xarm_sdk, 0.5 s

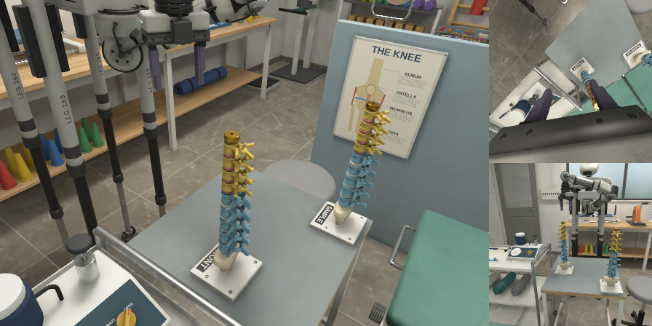R 590 -160 1177, 1 0 -100, 49 87 0, 70. Base. Camera 1026 -607 1407, -44 71 -56, 83 56 5
arm.set_servo_cartesian([589.9, -160.5, 1177.4, 179.8, 0.6, 150.4])
arm.set_gripper_position(543)
base.move(0.0, 0.0, 0.0)

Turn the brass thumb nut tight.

arm.set_servo_cartesian([585.6, -160.6, 1177.9, 180.0, 0.3, 150.4])
